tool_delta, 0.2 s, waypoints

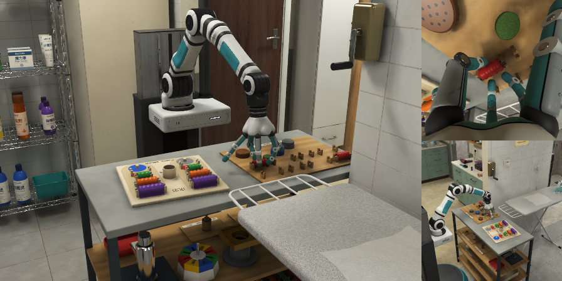R 163 560 1348, 6 99 -12, 44 -14 -89, 41, tips 0 -28 147, 112 -36 130, 17 23 147, -17 23 147, -113 -37 129. Base. Camera 598, 0 34 94, 100 0 0

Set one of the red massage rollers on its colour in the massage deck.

R500499507500500500501i502499498m500500501r500500500l500500500 B500500500
